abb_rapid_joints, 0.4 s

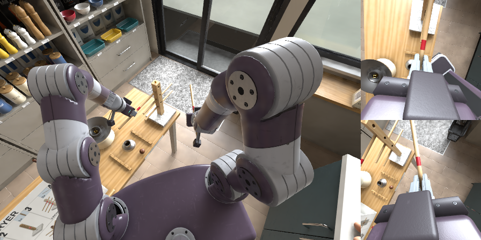R joints -9 -12 35 143 33 -25 -12, 349 -195 386, 58 -14 -80, -23 -97 0, 11. L joints -6 51 -3 105 -126 -19 86, 533 81 281, 24 -28 -93, -77 -64 0, 11. Torso joints 890. Base. Camera 8 -20 971, 50 -16 -85, -29 -96 0
T_ROB_R: MoveAbsJ [-9.0,-11.8,35.1,143.3,32.8,-25.1,-12.2], vmax, fine, tool0;
T_ROB_R: g_MoveTo 10.5;
T_ROB_L: MoveAbsJ [-6.1,51.1,-3.1,104.5,-126.2,-18.6,85.7], vmax, fine, tool0;
T_ROB_L: g_MoveTo 10.5;
Set_torso [889.5];
Set_base [0.0,0.0,0.0];

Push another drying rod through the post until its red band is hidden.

T_ROB_R: MoveAbsJ [-9.1,-11.8,35.1,143.4,32.9,-25.2,-12.2], vmax, fine, tool0;
T_ROB_R: g_MoveTo 0.1;
T_ROB_L: MoveAbsJ [-6.9,52.2,-3.9,103.1,-128.5,-19.0,88.8], vmax, fine, tool0;
T_ROB_L: g_MoveTo 0.4;
Set_base [0.0,-0.1,0.0];
